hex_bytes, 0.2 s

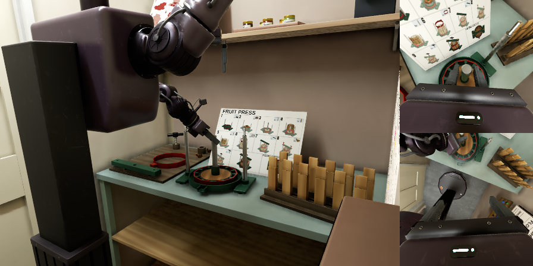R 15 15 913, 0 100 0, 99 0 -14, 110. L 45 306 1130, 66 72 22, 31 0 -95, 34. Base. Camera 495, -1 23 97, 100 5 0

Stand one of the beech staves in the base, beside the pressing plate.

8008008008008008000009038006C18007EA800B0A800800800
